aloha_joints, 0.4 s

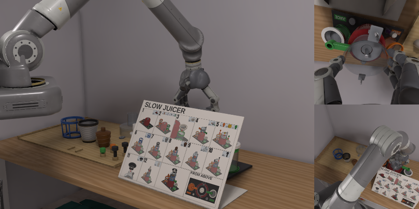R joints -10 42 -3 95 5 39 -142, 687 116 213, 17 13 -98, -62 79 0, 121, tips 0 -74 176, 30 65 179, 0 71 178, -30 65 179. Torso joints 978. Base. Camera 63 -1300 595, 30 93 -22, 95 -31 -2
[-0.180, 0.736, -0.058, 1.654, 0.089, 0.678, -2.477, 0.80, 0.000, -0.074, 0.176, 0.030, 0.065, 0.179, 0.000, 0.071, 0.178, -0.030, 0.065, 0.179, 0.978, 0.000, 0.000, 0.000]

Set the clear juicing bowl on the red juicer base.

[-0.177, 0.744, -0.054, 1.654, 0.092, 0.668, -2.476, 0.70, 0.000, -0.063, 0.179, 0.030, 0.068, 0.179, 0.000, 0.063, 0.180, -0.030, 0.068, 0.180, 0.978, 0.000, 0.000, 0.000]
